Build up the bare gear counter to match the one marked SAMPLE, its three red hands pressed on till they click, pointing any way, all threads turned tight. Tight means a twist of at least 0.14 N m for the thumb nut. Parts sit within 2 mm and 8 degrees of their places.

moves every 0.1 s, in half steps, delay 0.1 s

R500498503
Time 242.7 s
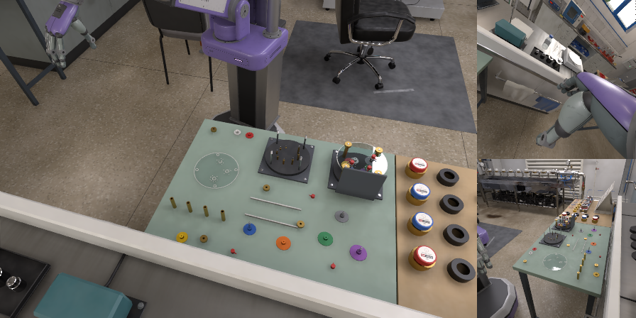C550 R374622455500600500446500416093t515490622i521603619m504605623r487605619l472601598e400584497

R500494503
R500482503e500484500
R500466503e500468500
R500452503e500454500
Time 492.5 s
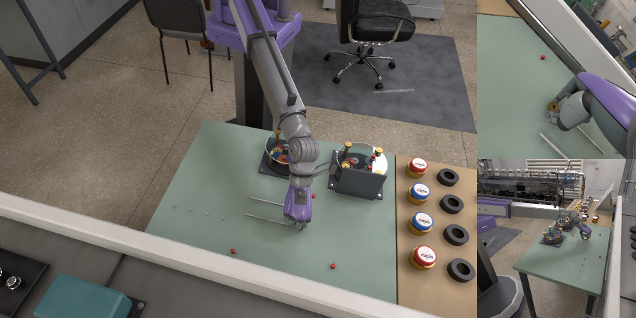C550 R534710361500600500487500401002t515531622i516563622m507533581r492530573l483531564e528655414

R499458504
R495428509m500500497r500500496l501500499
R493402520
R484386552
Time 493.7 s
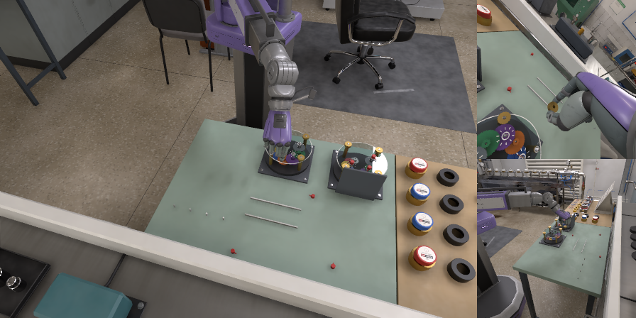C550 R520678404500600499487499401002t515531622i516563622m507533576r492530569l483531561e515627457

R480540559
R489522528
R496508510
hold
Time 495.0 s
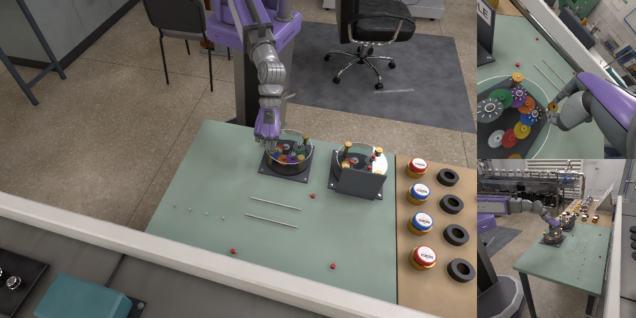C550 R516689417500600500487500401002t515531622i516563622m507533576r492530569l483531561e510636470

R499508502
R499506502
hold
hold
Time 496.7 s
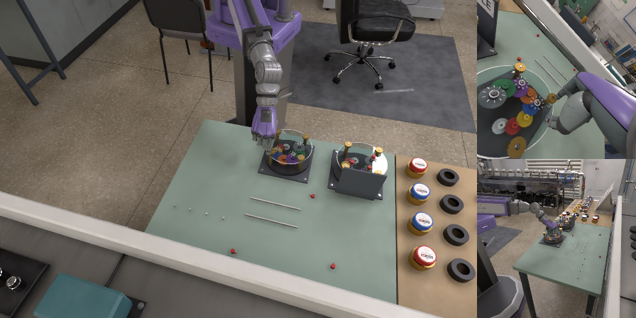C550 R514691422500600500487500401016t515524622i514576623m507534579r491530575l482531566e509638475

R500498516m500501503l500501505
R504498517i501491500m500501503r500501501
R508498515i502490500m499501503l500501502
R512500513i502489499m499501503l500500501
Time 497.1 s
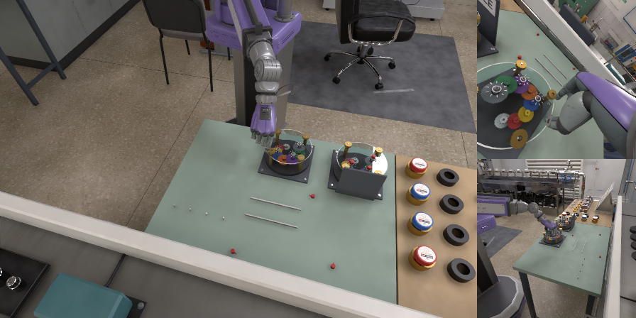C550 R513691424500600500487500401017t515524622i514576623m507535583r491532578l482532570e508638477

R515500510i502488499m500501503l500500501
R517500507i502493499
R519500503m500500502
R513498501i500503501
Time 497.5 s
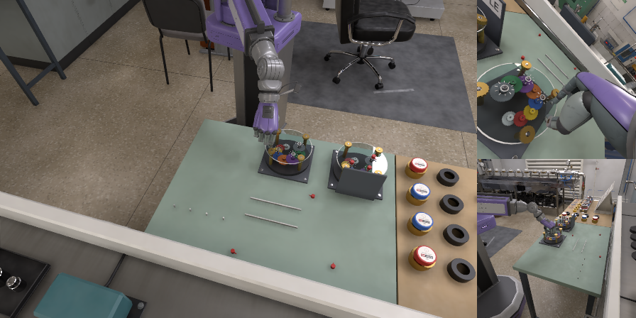C550 R516691426500600500487500401011t515524622i516564622m507536586r491532578l482532570e510638479

R508498499i499506501
R510498498i499506501
R510498495i499507500
R508498491i499508500
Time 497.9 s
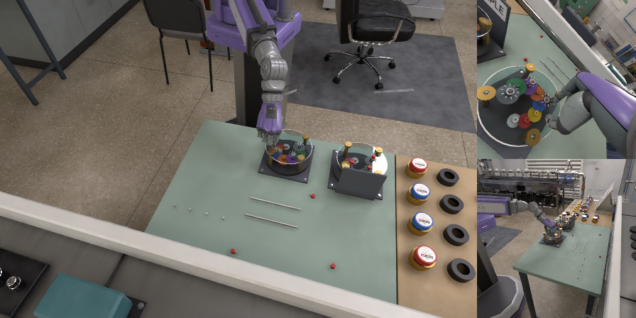C550 R519691426500600500487500401012t515524622i516566623m506536587r491532578l482532570e512638478

R506498490i499509500
R503498487i499511501
R499498486i498513501
R496498486i498514501
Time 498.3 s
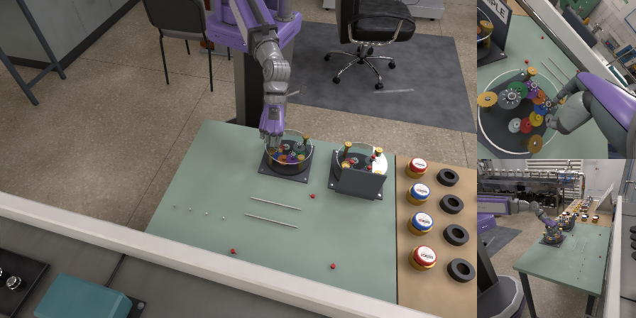C550 R520691424500600500487500401012t515524622i516565622m506536587r491532578l482532570e514638476

R492498488i497513501
R486498488i497514501
R485500490i497512500
R484500494
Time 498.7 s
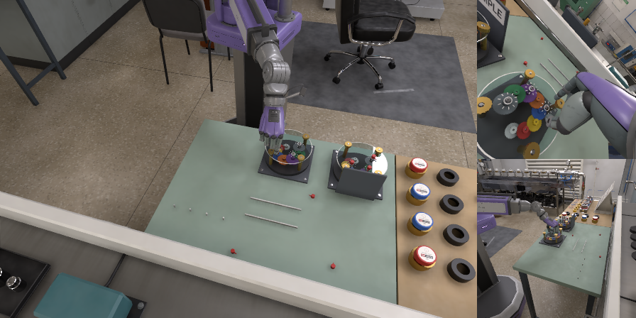C550 R519691421500600500487500401018t515524622i515577623m506536587r491532578l482532570e513638474

R484498497i499499500
R486498498i501493500
R487498499i501492500
R489498504i501493500
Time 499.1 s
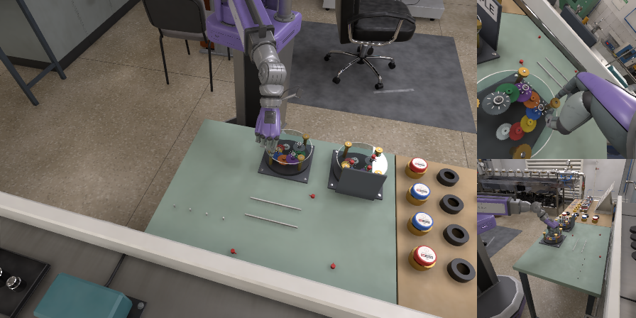C550 R517691420500600500487500401018t515524622i514577623m506536587r491532578l482532570e511638473

R488498508i501494500
R488498511i501494500
R489500512i501492500
R491500513i501492499
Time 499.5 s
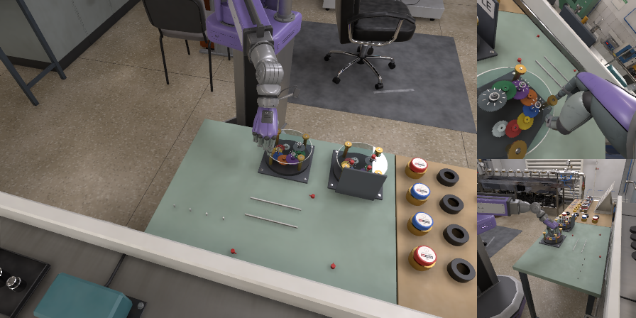C550 R514691421500600500487500401017t515524622i515575623m506536587r491532578l482532570e509638474

R495498514i501491499
R498498517
R501498517i501490499
R504498517
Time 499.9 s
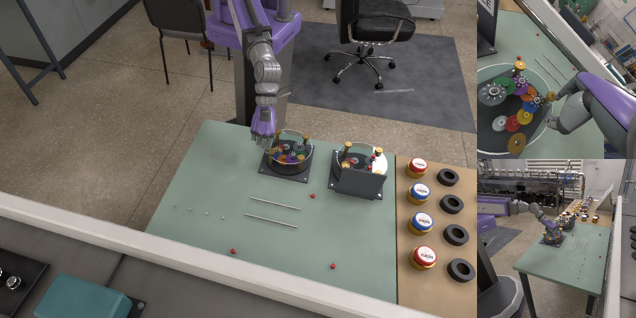C550 R513691423500600500487500401016t515524622i514574623m506536587r491532578l482532570e508638476

R509498514i502490499
R512498513
R515500510
R516500506i501499500
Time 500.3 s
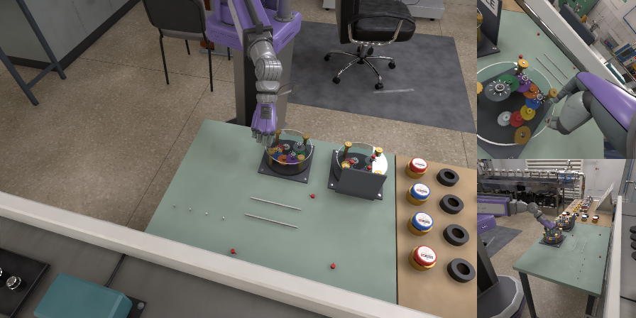C550 R514691426500600500486500401012t515524622i515565622m506536587r491532578l482532570e509638478

R514498505i500501501
R511498502i500504501
R510498501i499505501
R511498496i499505500
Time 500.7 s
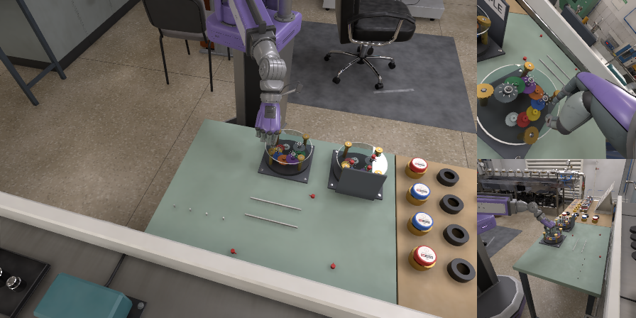C550 R517691426500600500487500401012t515524622i516566623m506536587r491532578l482532570e511638479

R510498495i499506500
R508498491i499507500
R505498488i499509500
R503500487i499510500
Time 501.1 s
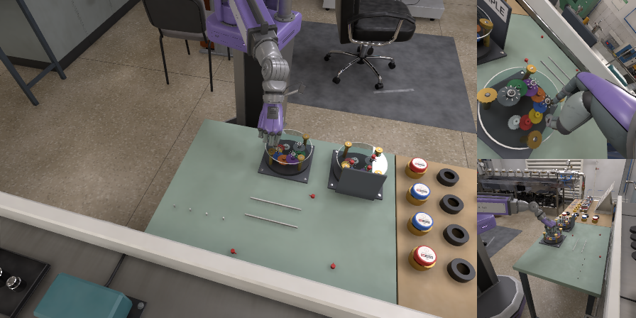C550 R519691425500600500487500401011t515524622i515564622m506536587r491532578l482532570e513638478

R501500487i499513501
R496498486i499515501
R493498486i498516502
R489500488i498515501
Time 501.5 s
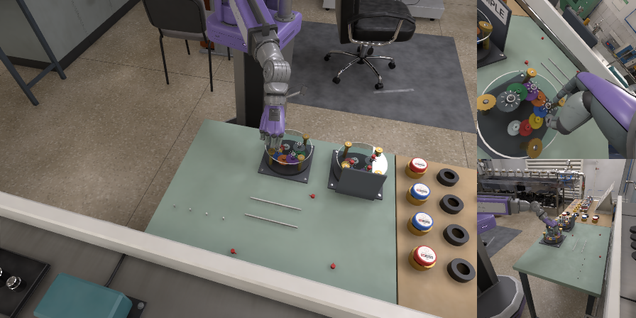C550 R520691423500600500487500401012t515524622i517566622m506536587r491532578l482532570e514638475

R485500490i497515501
R483500493
R486498495i499498500
R487498499i500492500
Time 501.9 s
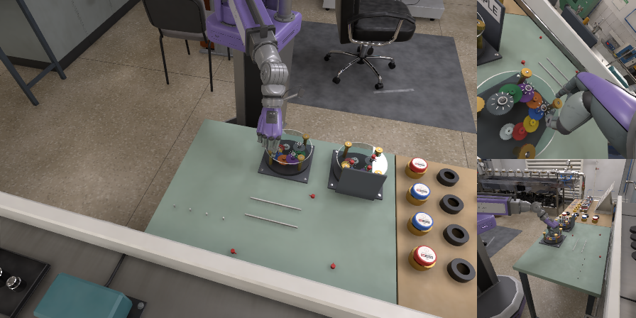C550 R518691421500600500487500401020t515524622i514581623m506536587r491532578l482532570e512638473

R487498502i501491500
R486498504i501493500
R486498507i500494500
R489498509i500493500
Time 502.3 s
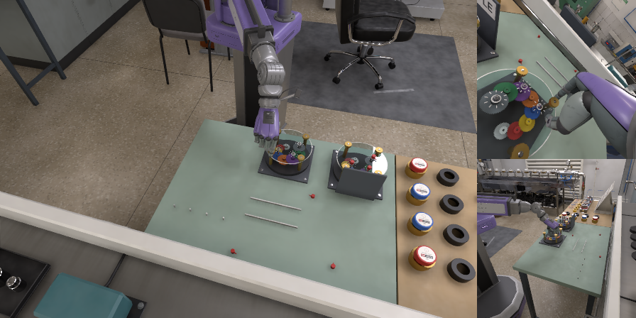C550 R515691420500600500487500401017t515524622i515576623m506536587r491532578l482532570e510638473

R491498511i500493500
R492500512i501492499
R494498516i501491499
R498498517
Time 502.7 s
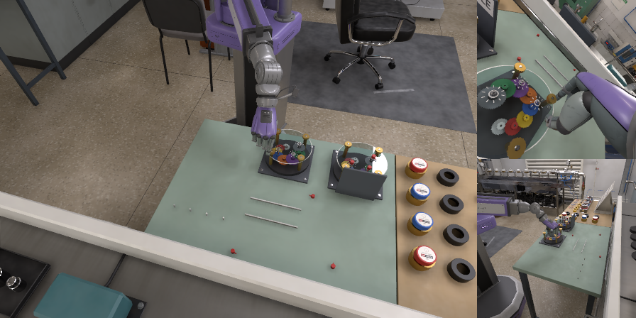C550 R514691422500600500487500401017t515524622i514575623m506536587r491532578l482532570e509638474

R501498517i501491499
R505498515i502491499
R508498515i502490499
R512498513
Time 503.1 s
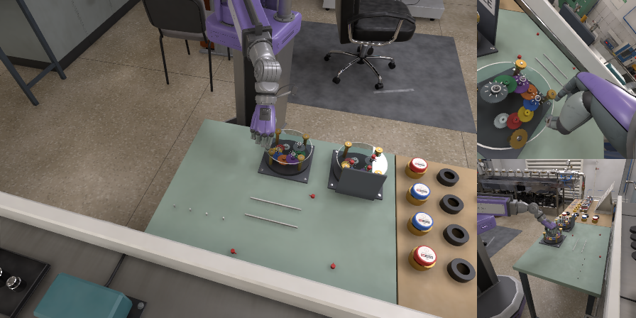C550 R513691424500600500486500401015t515524622i515571623m506536587r491532578l482532570e508638477

R515500510
R516500506i501498500
R514498505i500502501
R511498502i499505501
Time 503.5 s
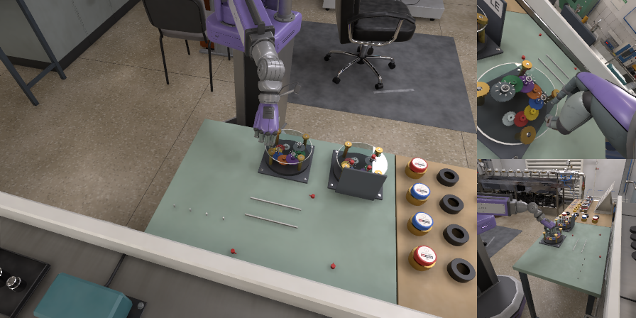C550 R516692426500600500487500401011t515524622i516564622m506536587r491532578l482532570e510638478

R510498501i499506501
R510498498i499506500
R510498495i499507500
R508498491
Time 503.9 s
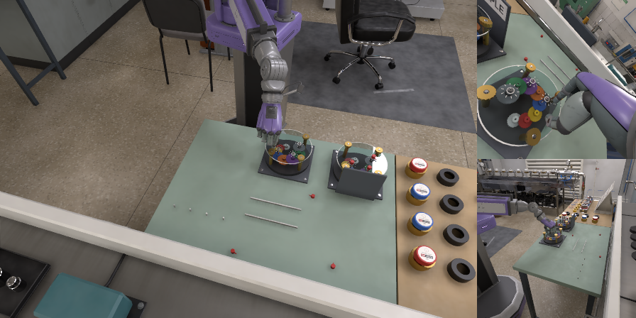C550 R518691426500600500487500401012t515524622i515566623m506536587r491532578l482532570e512638478

R506498490i500509500
R503498487
R501498487i499512500
R498500485i498514501
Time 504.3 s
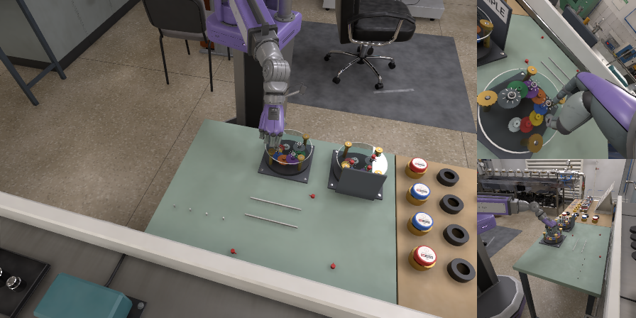C550 R520691424500600500487500401011t515524622i516564622m506536587r491532578l482532570e513638477

R493500486i498514501
R488498487i497515501
R485500490
R485500492
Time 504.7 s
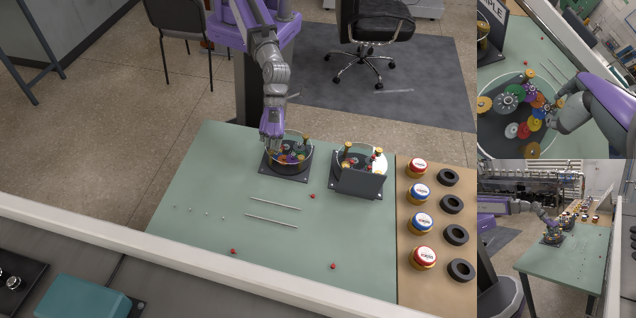C550 R519691421500600500487500401018t515524622i515577623m506536587r491532578l482532570e513638474

R487498497i499498500
R486498498i501493500
R486498501i501492500
R486498504
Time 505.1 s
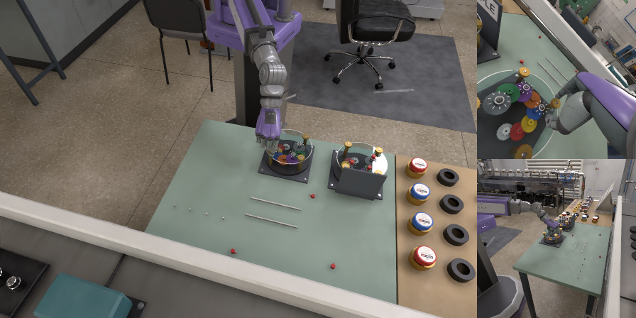C550 R517692420500600500487500401018t515524622i514576623m506536587r491532578l482532570e511638473

R488498508i500494500
R488498508i500493500
R491498511
R492498512i501492500
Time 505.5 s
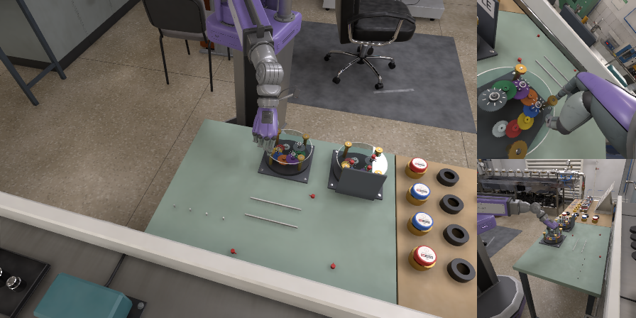C550 R514692421500600500487500401017t515524622i514575623m506536587r491532578l482532570e509638474

R494500516i501492499
R498500517i501491499
R501498517i502490499
R505498515
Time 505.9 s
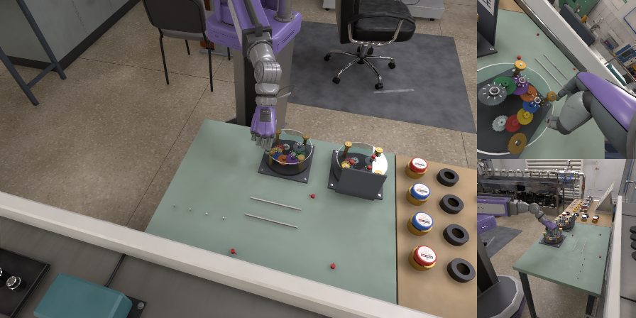C550 R513692423500600500487500401016t515524622i514574623m506536587r491532578l482532570e508638476

R508498515i502490499
R512498513i502491499
R512498511
Ri501498500
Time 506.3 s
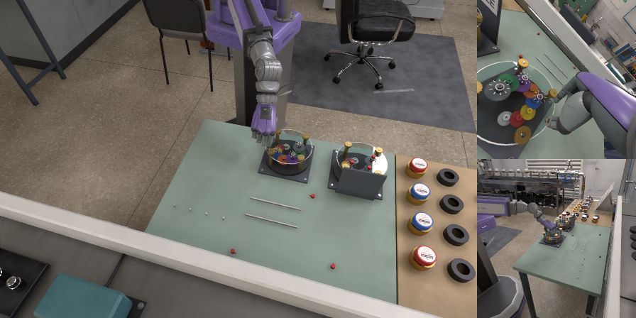C550 R514692426500600500486500401012t515524622i515565622m506536587r491532578l482532570e509638478

Ri500501501
Ri499506501
Ri499507501
Ri499508501
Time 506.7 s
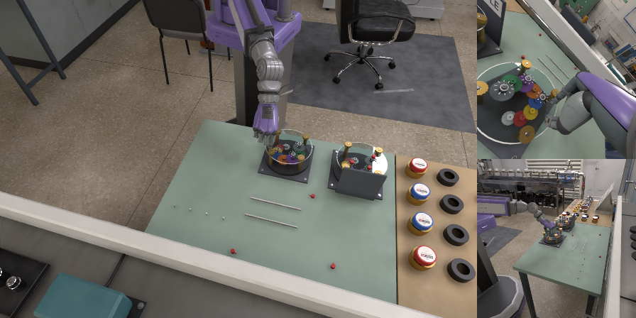C550 R515692426500600500487500401011t515524622i516564623m506536587r491532578l482532570e510638478

Ri499509501
R500498500i499510500
R504500501i498511500
R510500501i498512500
R511500499i499512500
R512500495i499513500
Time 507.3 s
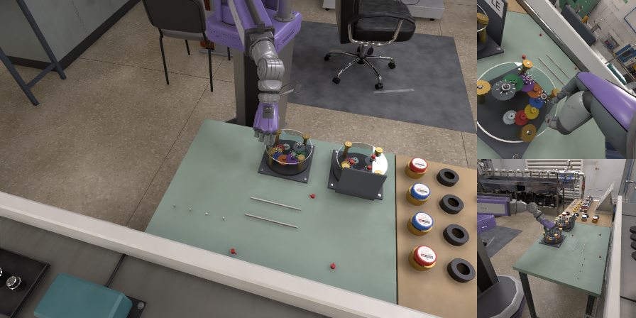C550 R516692427500600500487500401013t515524622i515567623m506536587r491532578l482532570e510638479

R511500494
R511498491i499514500
R509498489i499515500
R506498487i499516500
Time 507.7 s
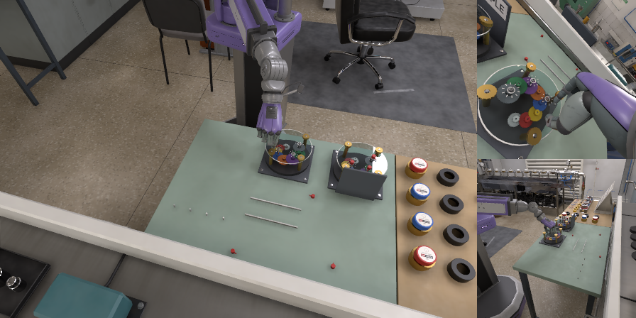C550 R519692426500600500487500401012t515524622i515567622m506536587r491532578l482532570e512638478

R502498486i499517500
R498498485i498518501
R495498485
R491498486i497512500
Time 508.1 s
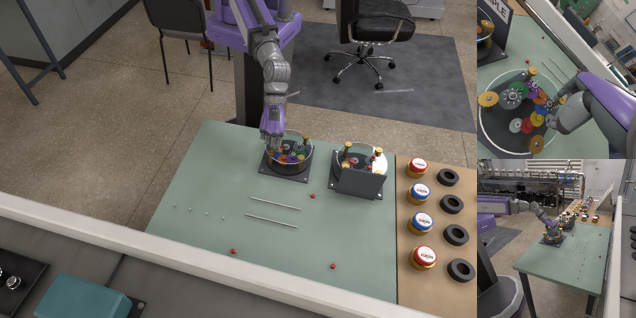C550 R520692424500600500487500401016t515524622i516574623m506536587r491532578l482532570e514638476

R491500489i498503500
R491500492i500492500
R490498494i501488501
R488498495i501489500
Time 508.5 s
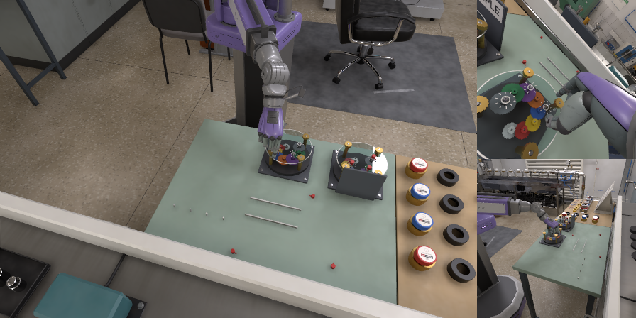C550 R519692421500600500487500401021t515524622i514582623m506536587r491532578l482532570e513638474

R487498499i500492500
R486498501i500493500
R485498505i500493500
R486498507i500492499
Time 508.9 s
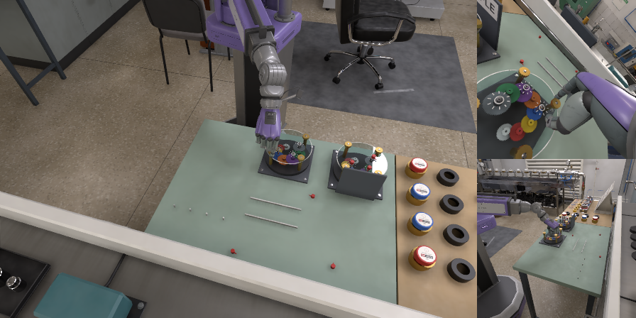C550 R517692420500600500487500401017t515524622i515575623m506536587r491532578l482532570e511638473

R488498511
R489498512i500492499
R492498515i501491499
R494498516
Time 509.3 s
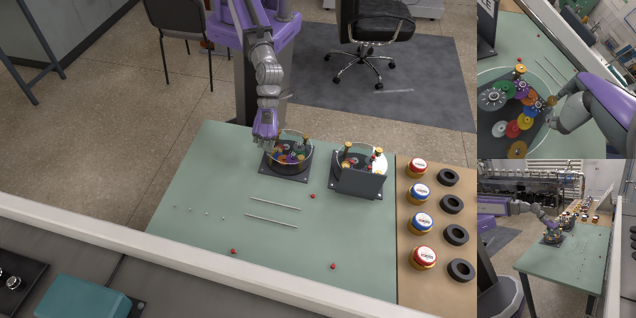C550 R514692421500600500487500401016t515524622i514574623m506536587r491532578l482532570e509638474

R498500517i501490499
R501500517i502490499
R504498517i502490499
R508498515i502490499
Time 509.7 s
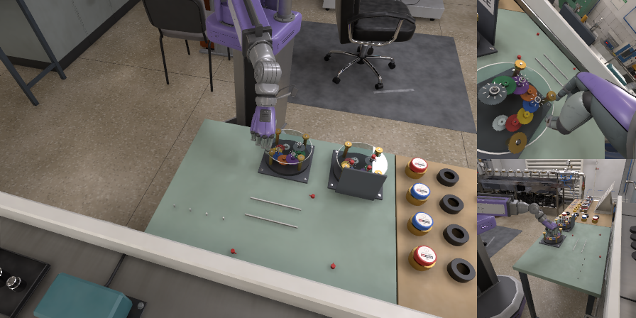C550 R513692423500600500487500401016t515524622i514573623m506536587r491532578l482532570e508638476

R512498513i502491499
R514498512
R515498508i501499500
R514498505i500503501
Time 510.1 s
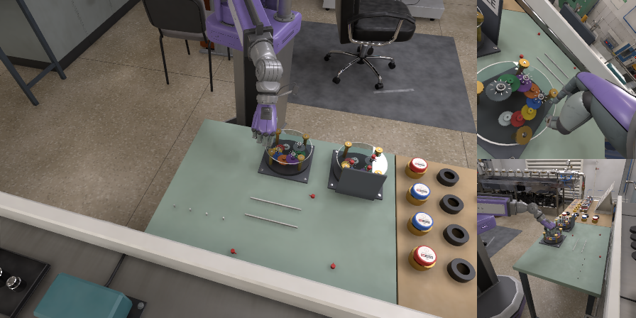C550 R515692426500600500487500401011t515524622i516563622m506536587r491532578l482532570e510638478

R510498504i499507501
R510498501i499507501
R510498498i499507501
R510498495i499507501
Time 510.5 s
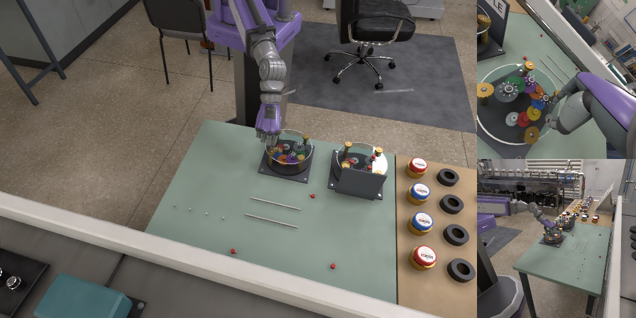C550 R517692426500600500487500401012t515524622i516566623m506536587r491532578l482532570e512638479

R508498491i499508500
R508498488i499509500
R506498487i499511500
R502498486i499513501
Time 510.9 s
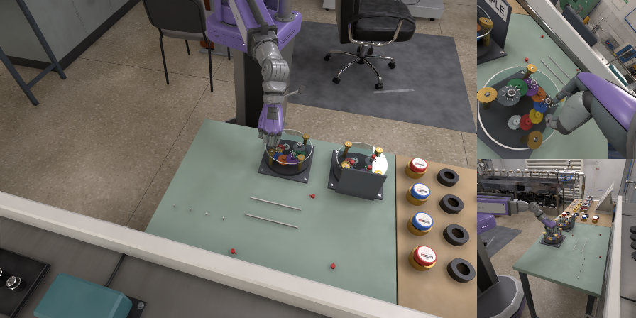C550 R519692425500600500487500401011t515524622i516564622m506536587r491532578l482532570e513638477

R496498486i498515501
R493500486i498515501
R489500488i497514500
R485500490
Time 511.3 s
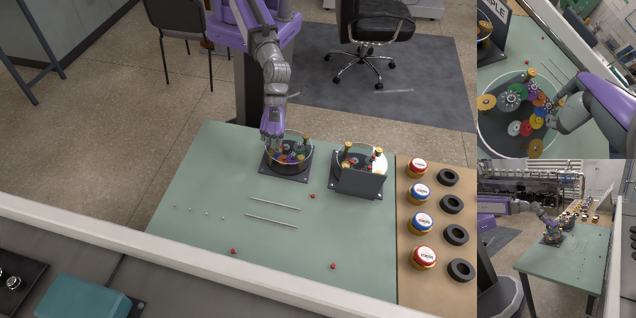C550 R520692423500600500487500401014t515524622i516571623m506536587r491532578l482532570e514638475

R485498492i498505499
R487498497i499500500
R489498498i501493500
R487498499i501491500
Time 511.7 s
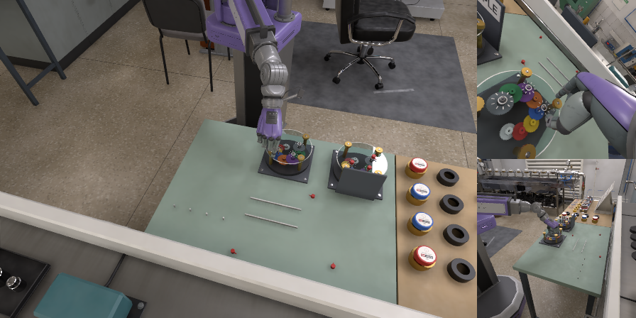C550 R518692421500600500487500401020t515524622i514580623m506536587r491532578l482532570e512638473

R486498501
R486498507i500494500
R486498509i500493500
R489498512i501493500
